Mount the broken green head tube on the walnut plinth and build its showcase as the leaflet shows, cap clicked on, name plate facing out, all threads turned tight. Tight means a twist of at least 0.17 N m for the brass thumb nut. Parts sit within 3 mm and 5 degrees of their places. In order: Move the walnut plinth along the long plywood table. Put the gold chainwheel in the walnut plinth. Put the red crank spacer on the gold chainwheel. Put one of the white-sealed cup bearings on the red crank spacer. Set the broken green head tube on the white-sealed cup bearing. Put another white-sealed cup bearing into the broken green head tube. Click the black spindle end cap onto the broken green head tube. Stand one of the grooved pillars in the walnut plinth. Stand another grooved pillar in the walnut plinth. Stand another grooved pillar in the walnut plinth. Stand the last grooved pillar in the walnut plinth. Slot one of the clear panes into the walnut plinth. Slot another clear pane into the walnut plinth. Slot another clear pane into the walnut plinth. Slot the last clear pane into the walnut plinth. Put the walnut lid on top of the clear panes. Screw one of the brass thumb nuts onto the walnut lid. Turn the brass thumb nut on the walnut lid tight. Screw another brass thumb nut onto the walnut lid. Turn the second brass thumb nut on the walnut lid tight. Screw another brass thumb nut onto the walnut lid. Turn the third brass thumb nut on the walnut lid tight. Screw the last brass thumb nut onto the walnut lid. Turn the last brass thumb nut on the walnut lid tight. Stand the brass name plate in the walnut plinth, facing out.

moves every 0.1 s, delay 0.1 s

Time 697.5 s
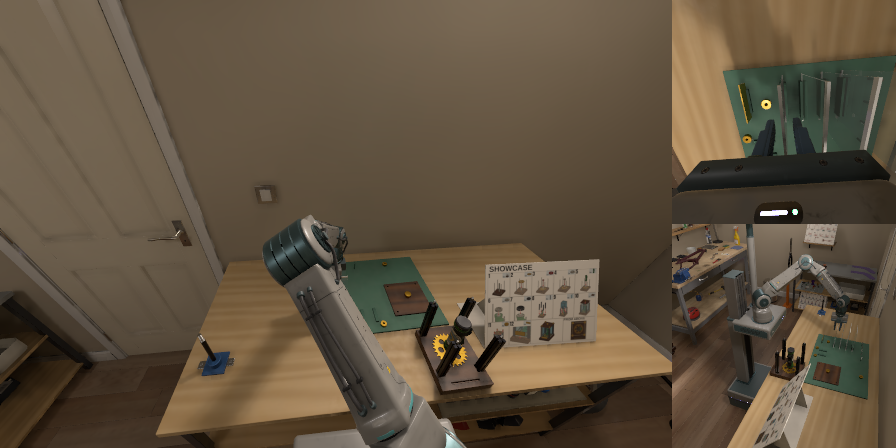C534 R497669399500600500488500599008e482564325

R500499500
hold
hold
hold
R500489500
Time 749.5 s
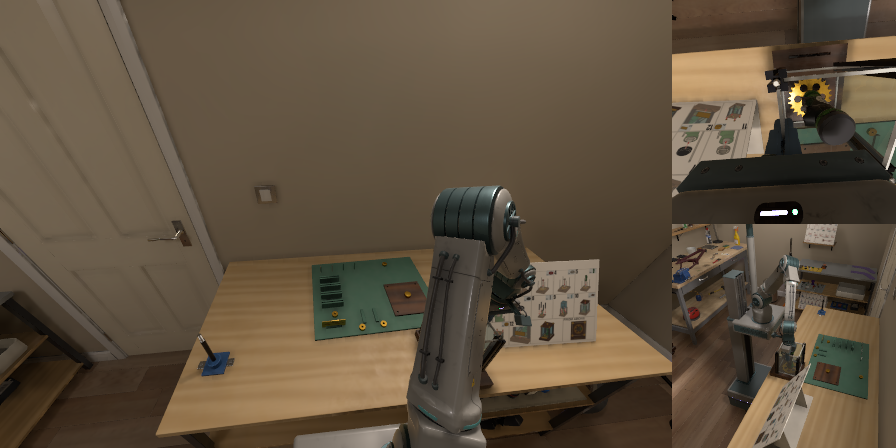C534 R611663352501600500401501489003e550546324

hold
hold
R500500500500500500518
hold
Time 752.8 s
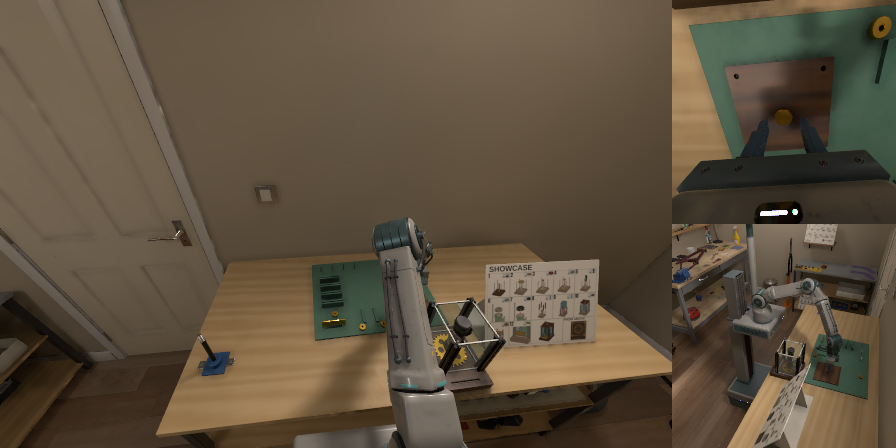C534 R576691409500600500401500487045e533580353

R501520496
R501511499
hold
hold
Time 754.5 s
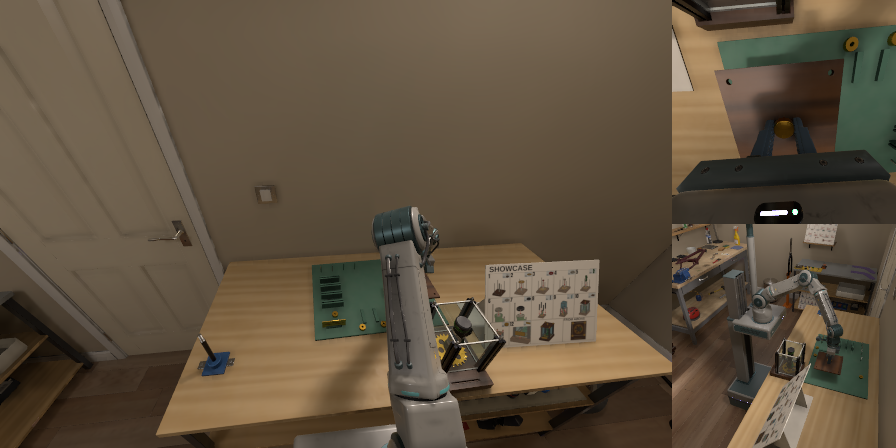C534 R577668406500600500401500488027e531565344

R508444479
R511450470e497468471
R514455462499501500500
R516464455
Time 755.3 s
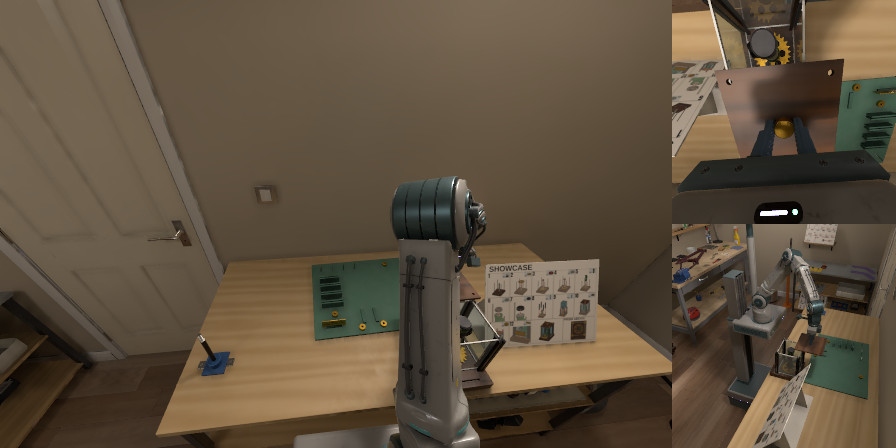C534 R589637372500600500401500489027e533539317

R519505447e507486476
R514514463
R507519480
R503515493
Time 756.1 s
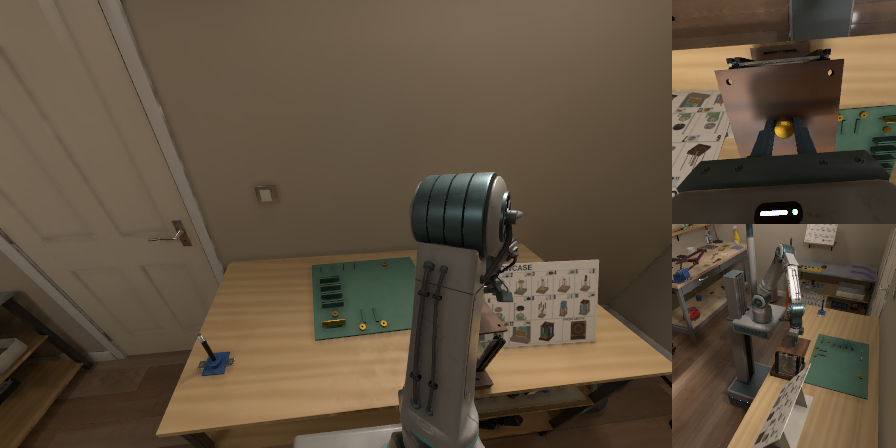C534 R595644356500600500401500488027e536536312

R500500500
R500500498
R501501490
R503501482
R503502485500501500500
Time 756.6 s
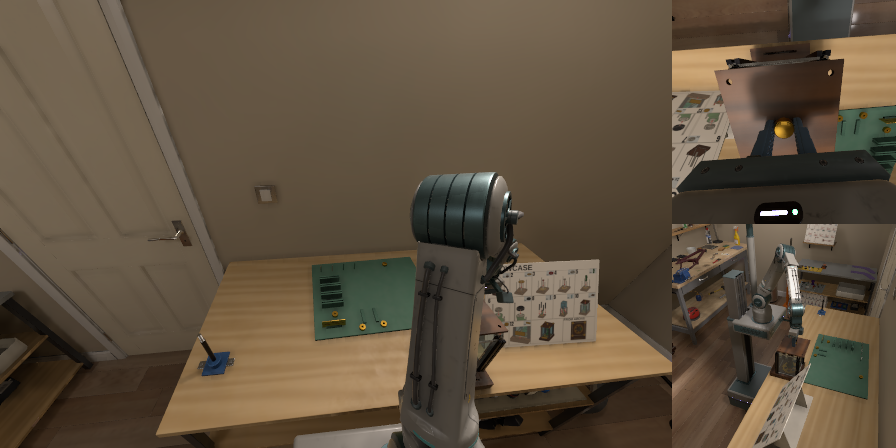C534 R595645353500600500401500488027e536535309

R502502494
R500504500
R499505501
R500506500
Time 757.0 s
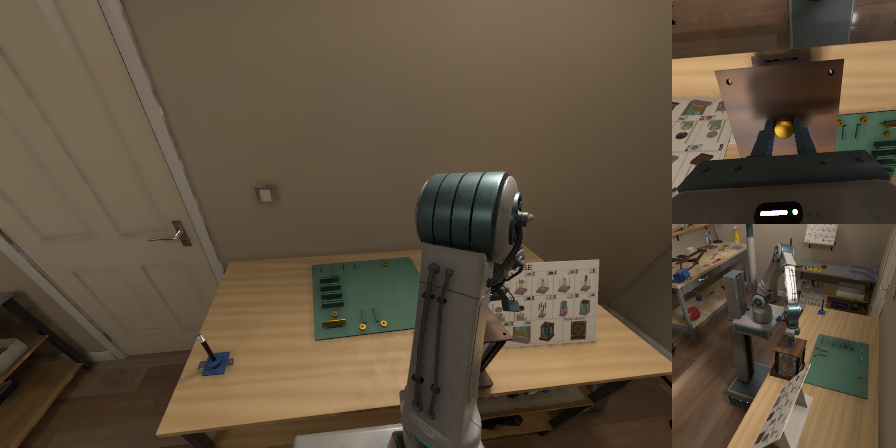C534 R595646351500600500401500489027e537535310

R500507500
R500507500
R500506500
R500504500
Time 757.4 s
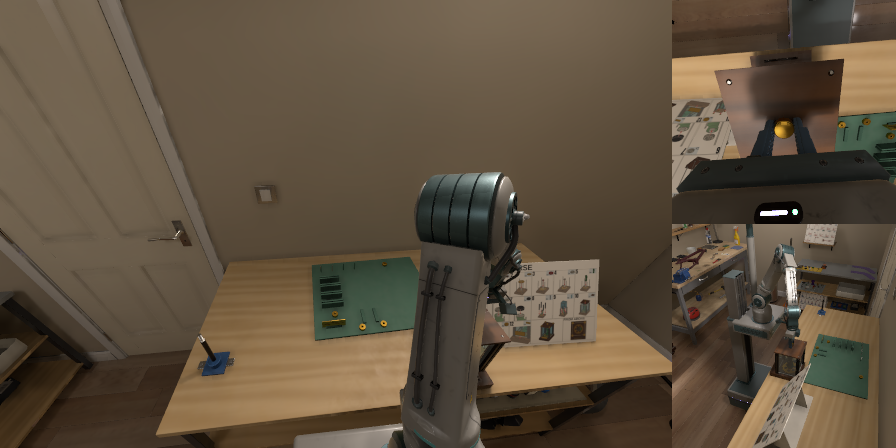C534 R595649351500600500401500489027e537536312

hold
hold
hold
R500501500500500500513
hold
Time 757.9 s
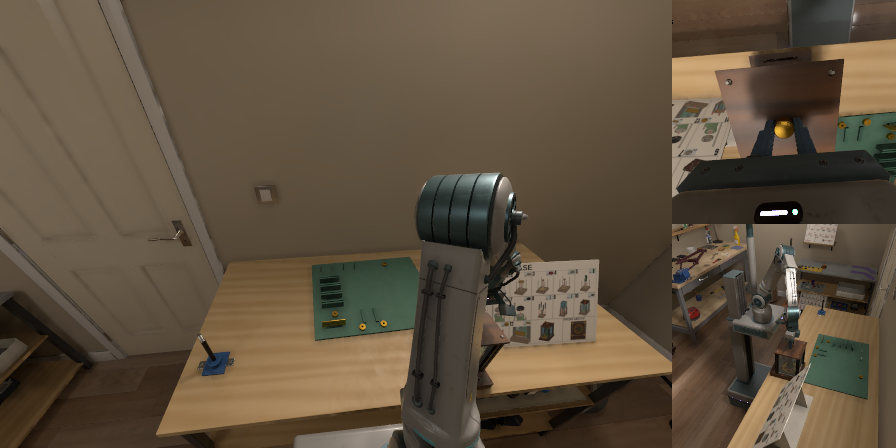C534 R595650351500600500401500489027e538537312

hold
hold
R500493499
R500481500500499500500
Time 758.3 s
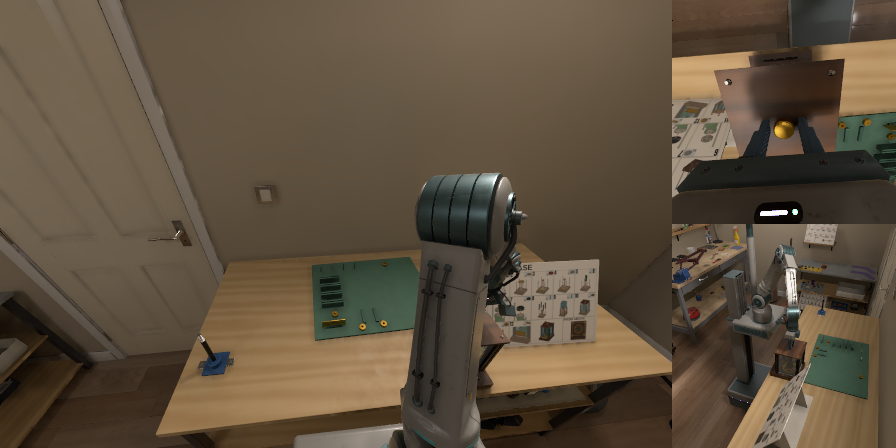C534 R595650351500600500401500489040e538536312

R496475511498493499500
R489479532496482499500
R483494549494473498500e489514526
R481511557493468497500
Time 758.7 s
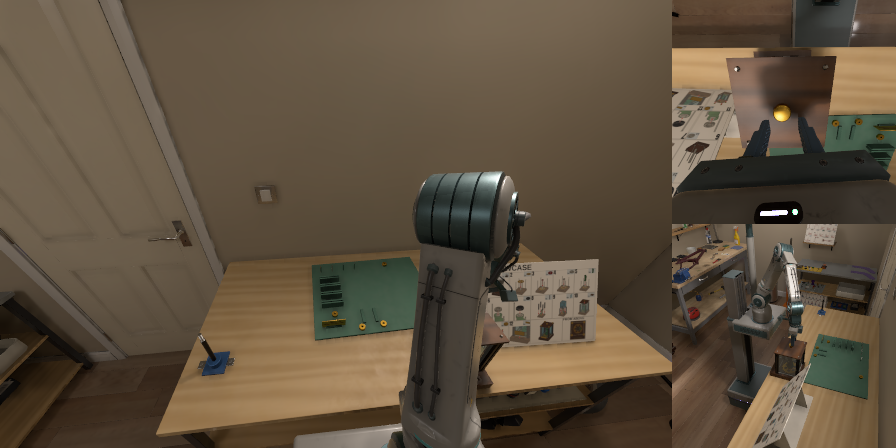C534 R593641359501600496404500473040e535537314

R480523557493466496497
R482528555494465496500
R484529554495464495500
R484529553496463494500
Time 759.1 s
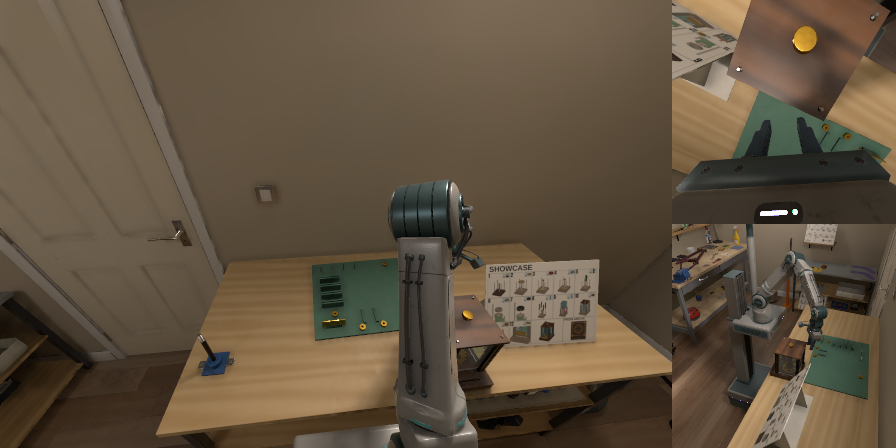C534 R585650382511599488428499430037e532550331

R484528552497463493500e488531530
R485528552498463492500
R485528553499463492500
R485527553500463492500
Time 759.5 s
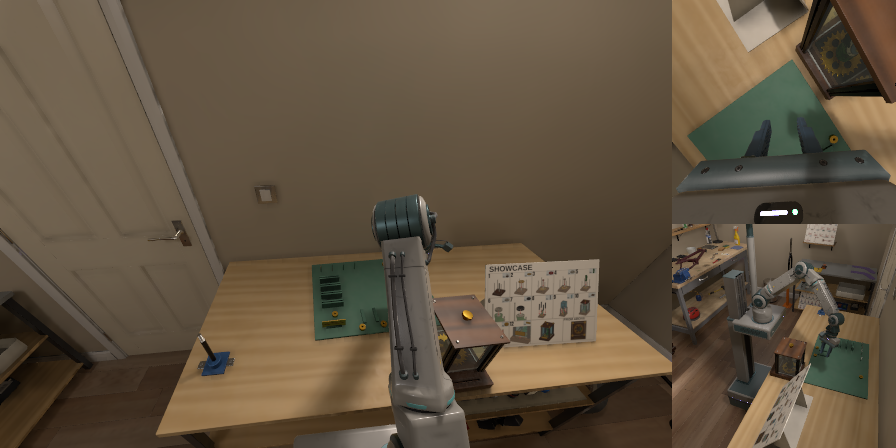C534 R579662404526596493474500403037e527563342

R485527554501463492500
R484528556502463492500
R483529558503464492500
R483529560504464492500e498537519
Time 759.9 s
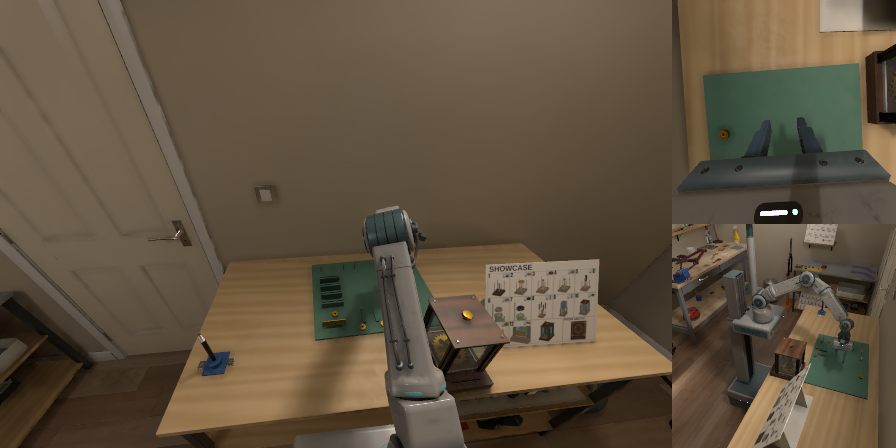C534 R572674427536593509526499403037e526576351

R481530561505465493500e501541518
R480530561506466494500e507544518
R482526554505472496500
R487519541504480497500
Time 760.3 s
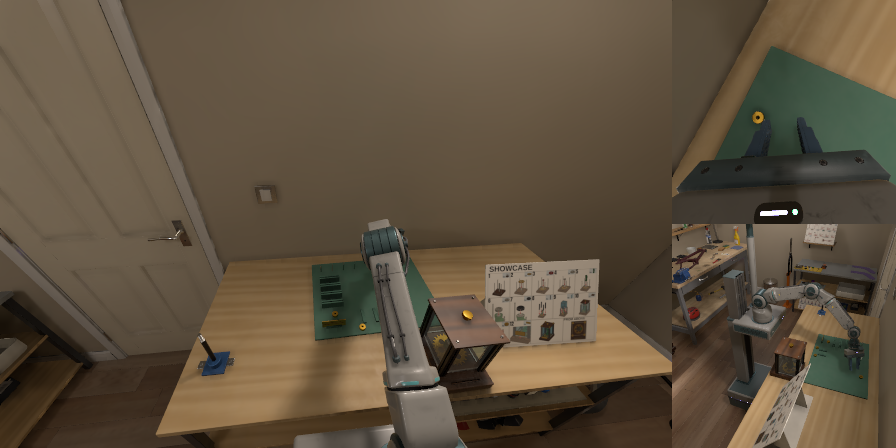C534 R564686452534588531568499427037e528594358

R493512526504488498500
R498506512
R500502503
hold
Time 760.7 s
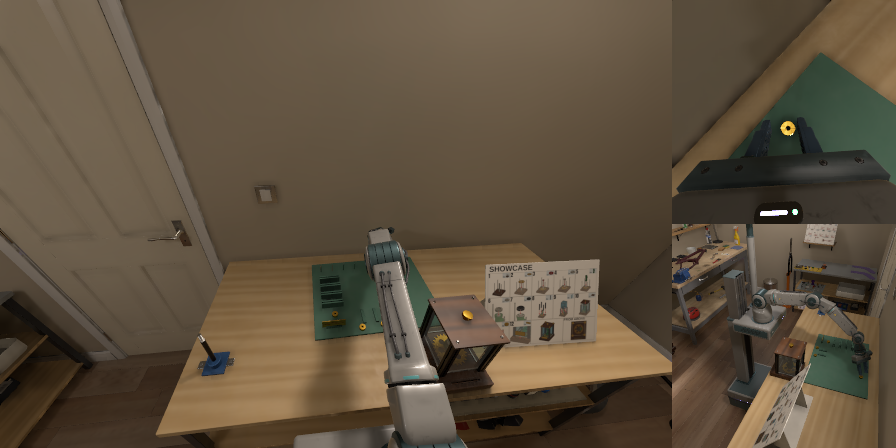C534 R561691461531587539578500438037e530601360

hold
hold
R503511498
R505521497
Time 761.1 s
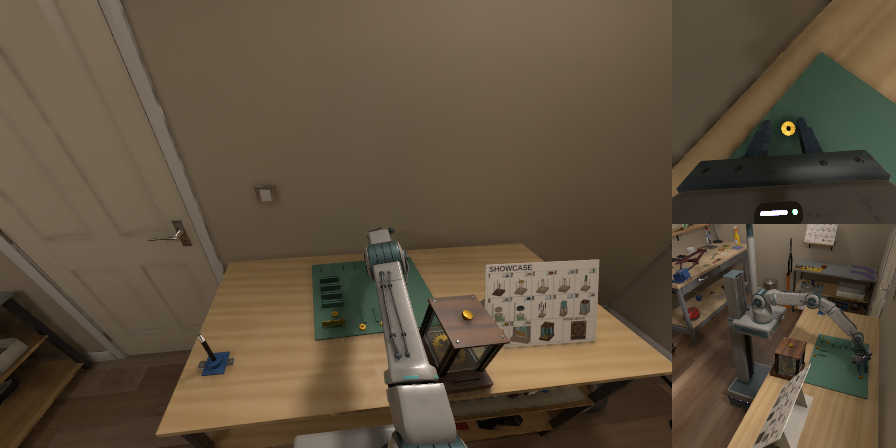C534 R562692461531586540578500438037e530602360

R504521498
R501510500
R500504500
hold
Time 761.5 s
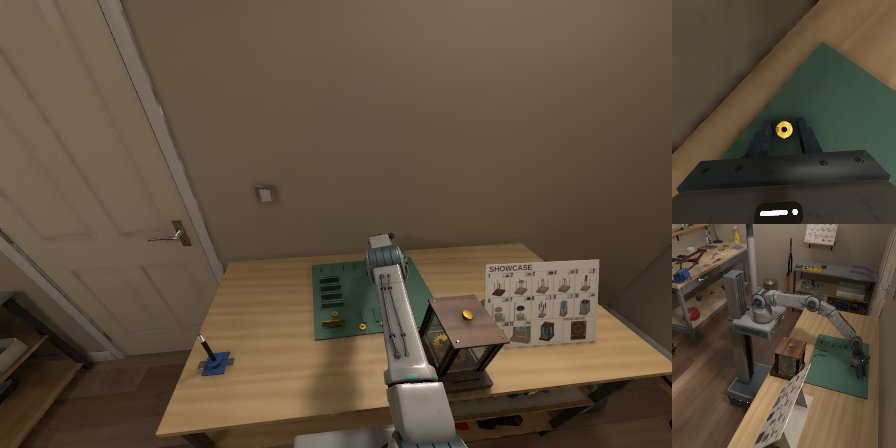C534 R563699460531586539578500438037e531606361

hold
R500499499500500500475
hold
R500500500
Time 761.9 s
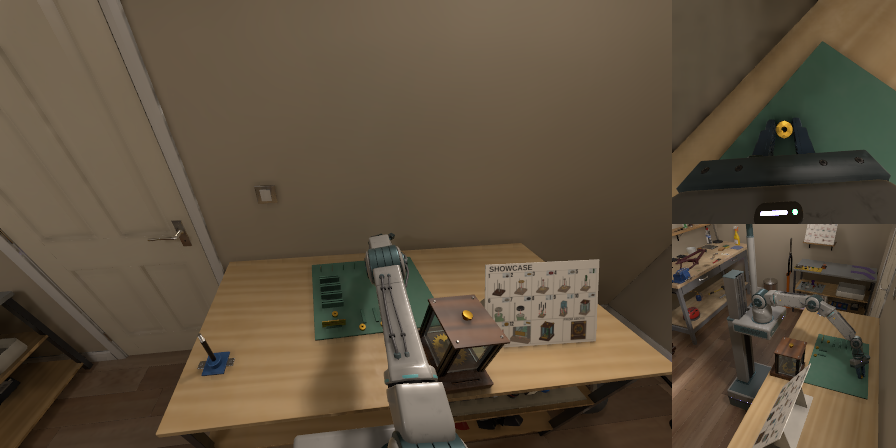C534 R563699460531586539578500438024e531605361

hold
hold
hold
R503494490500503500500
R507490478500506500500
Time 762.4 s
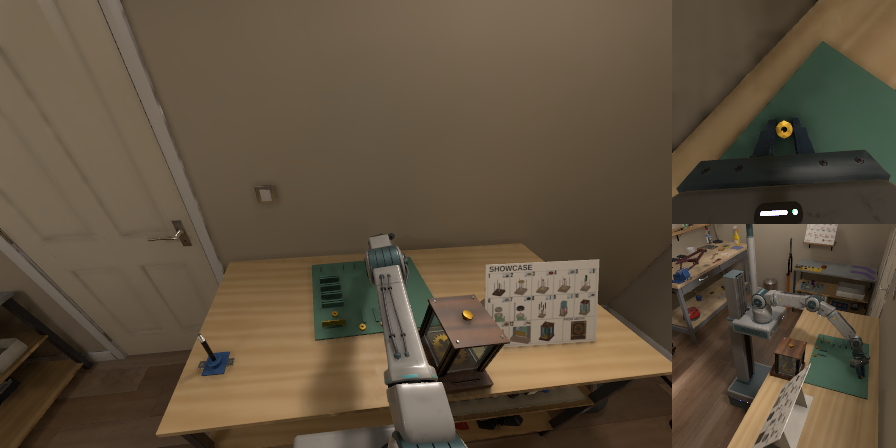C534 R563699460531586539578500437023e530604360

R511490461500513500500
R515495447499519500500
R518497440499523500500
R519497439499525500500e472477489
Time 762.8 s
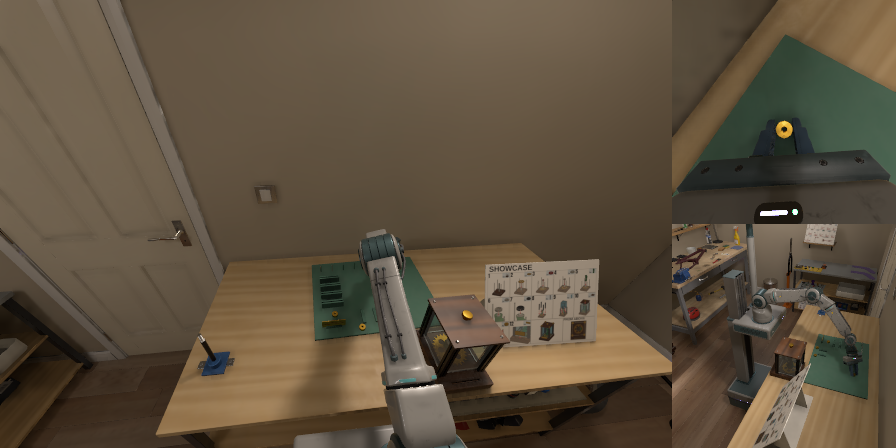C534 R568695442539586532564500423023e522589356

R519497439499525500500
R517498442499523500500
R514498452499517500500
R509499467500511500500
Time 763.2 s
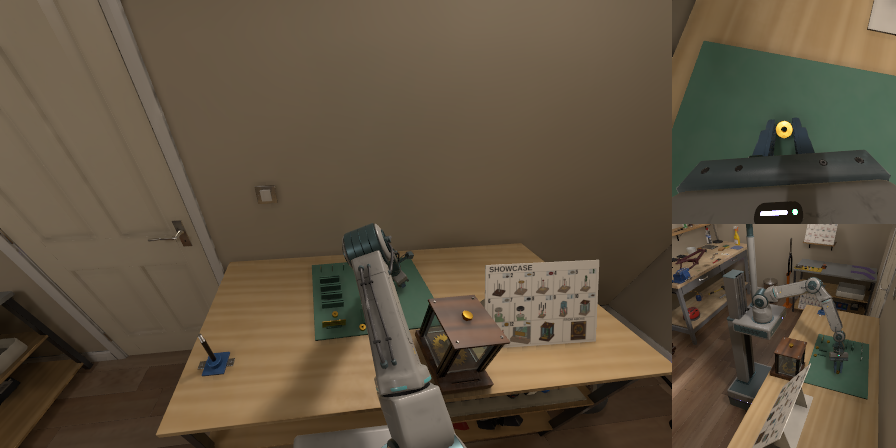C534 R575695418546587518535501406023e514582352

R505501483
R501502494499502499500
hold
hold
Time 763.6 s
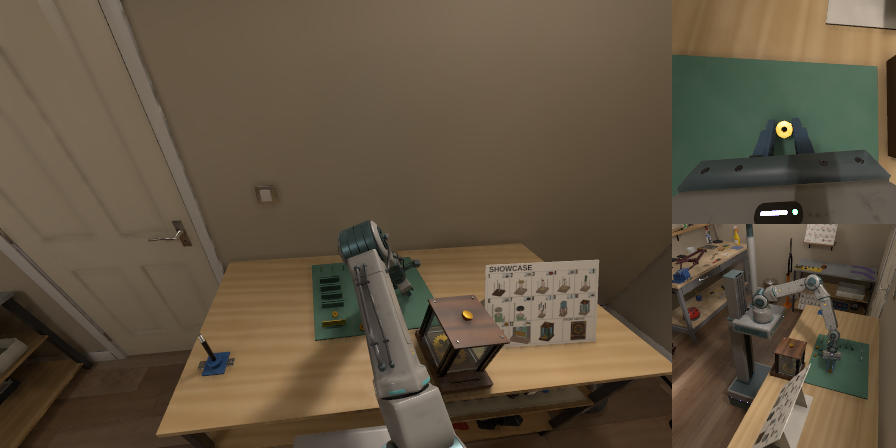C534 R576695412548587514529500404023e512582352

hold
R501506500
R500512500
R500512500
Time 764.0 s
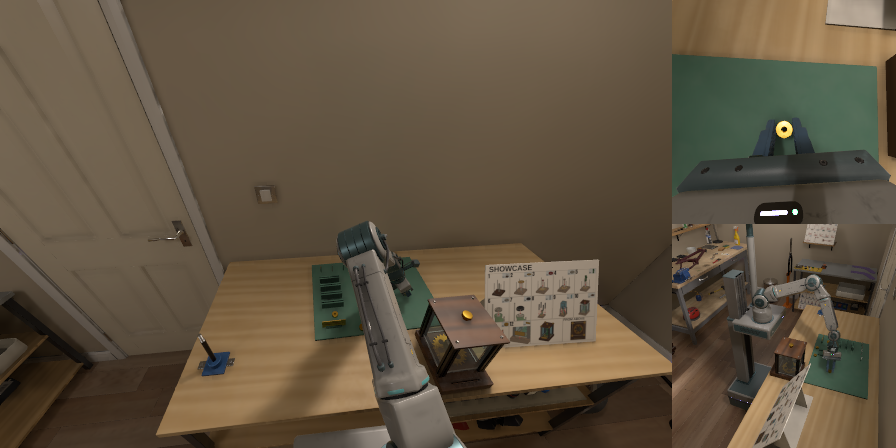C534 R576696412548586514529500404023e513583352

R500507500
hold
R500501500
hold
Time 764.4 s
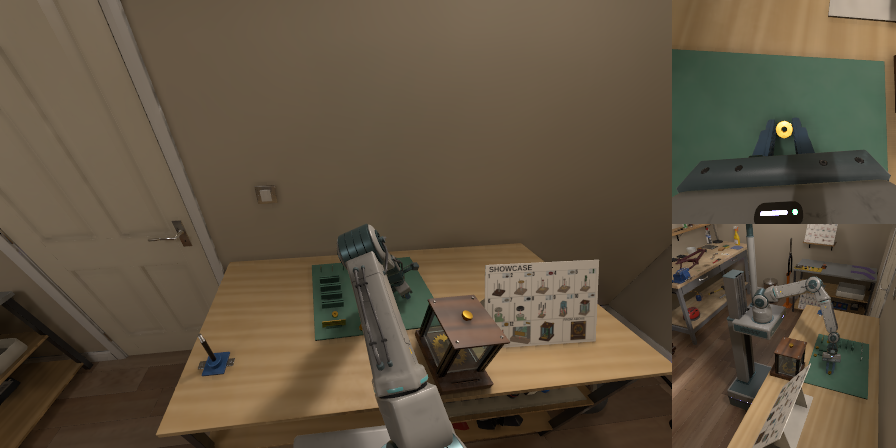C534 R576699412548586514529500404023e513585353

hold
R500501500500500501512
hold
hold
hold
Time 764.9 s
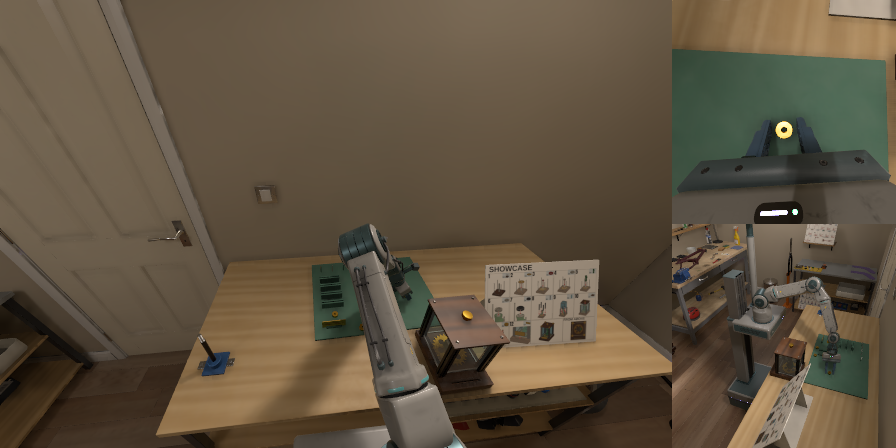C534 R576699412548587514529500404035e513585353

R499497500
R500491500
R499489499498498507500
R498490499494494517500
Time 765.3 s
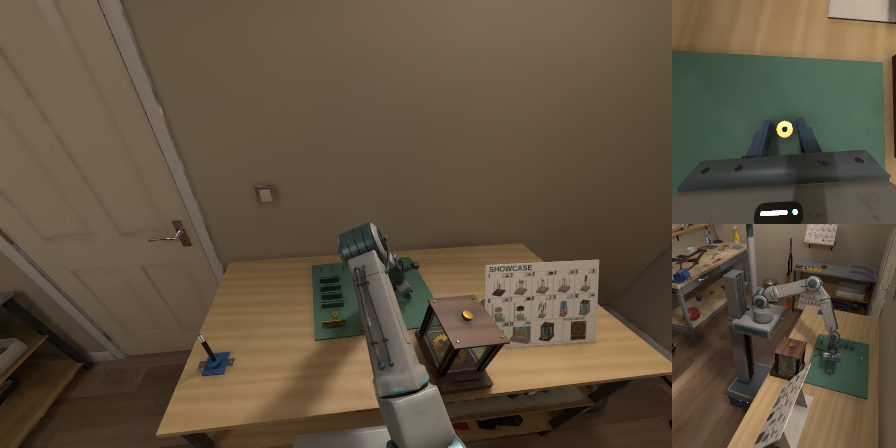C534 R576697412545588514530500405035e517581352

R499491500491492524500e577475493
R498491500489491527500e578486491
R495491500490492525500
R496492500493494519500
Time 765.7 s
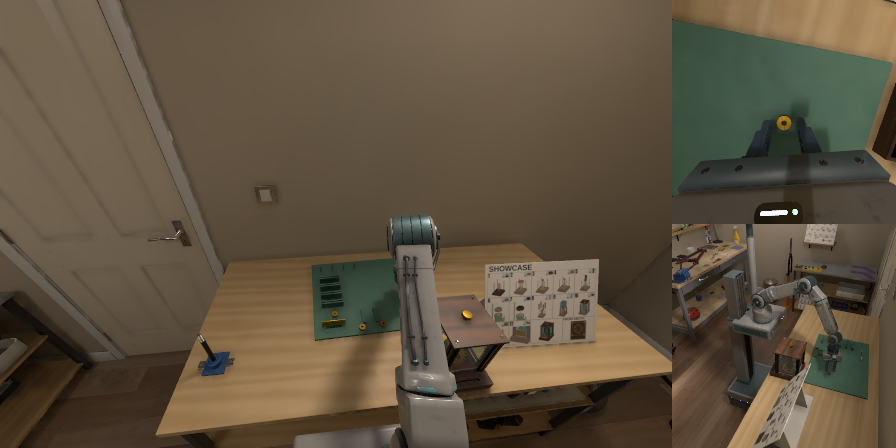C534 R575693411511599504540499408035e545574349

R498495499495496512500
R499500499498498506500
hold
hold
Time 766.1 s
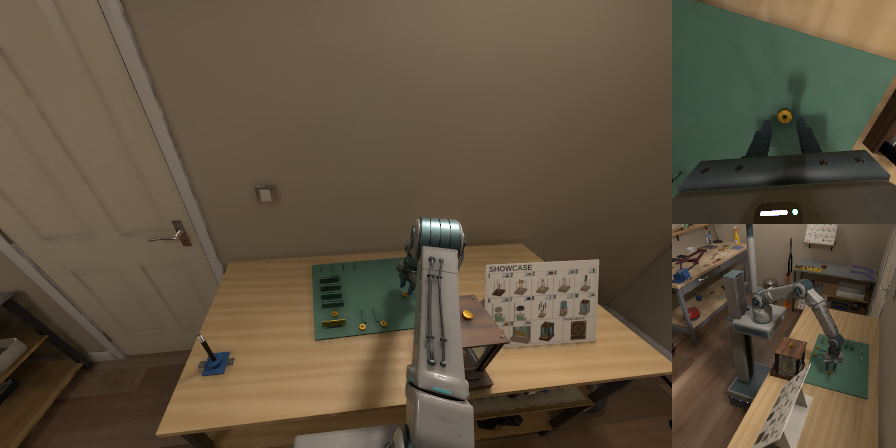C534 R574692411500600500544500410035e552575348

hold
R500513500
R501523500
R501522500
